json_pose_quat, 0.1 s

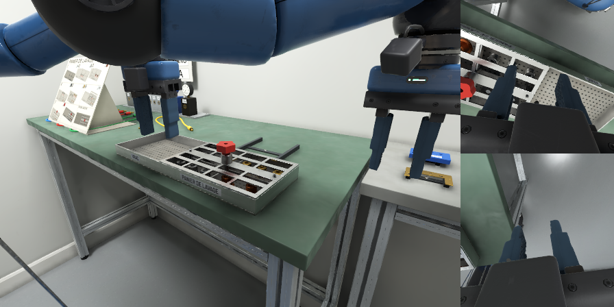R 491 -486 96, -1 0 -100, 2 -100 0, 34. L 379 -110 108, 1 -1 -100, -24 97 -1, 52. Base. Camera 131 -497 224, 72 60 -36, 64 -77 -2
{"right": {"position": [0.491, -0.486, 0.096], "rotation": [0.001, -1.000, -0.012, 0.003], "gripper": 0.034}, "left": {"position": [0.379, -0.110, 0.108], "rotation": [0.003, -0.122, 0.993, -0.003], "gripper": 0.052}, "base": [0.000, 0.000, 0.000]}

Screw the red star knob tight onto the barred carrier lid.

{"done": true}
